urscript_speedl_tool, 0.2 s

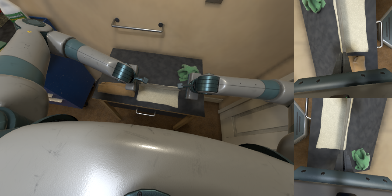R 221 595 337, -6 89 44, 14 -43 89, 2. L -50 599 385, 19 90 40, -14 43 -89, 2. Base. Camera 1471, 0 91 41, 100 0 0

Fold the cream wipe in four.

speedl(in_tool([-0.002, -0.113, 0.015, -0.46, -0.06, -0.06]), a=5) # right
rq_move(249) # right
speedl(in_tool([-0.002, 0.107, 0.017, 0.42, -0.07, 0.05]), a=5) # left
rq_move(249) # left
set_base([0.000, 0.000, 0.00])
